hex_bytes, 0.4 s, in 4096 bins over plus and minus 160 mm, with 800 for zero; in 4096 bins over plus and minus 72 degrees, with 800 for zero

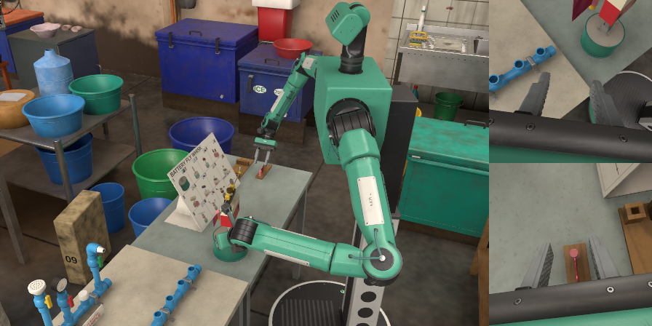R 88 1189 2018, -25 75 -61, -92 1 39, 46. L -52 971 1142, -27 70 66, 93 1 38, 50. Base. Camera 1277, 0 51 86, 100 0 0

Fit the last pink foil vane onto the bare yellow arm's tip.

7B77FD80580080080095D8008008008008008008AE800800800
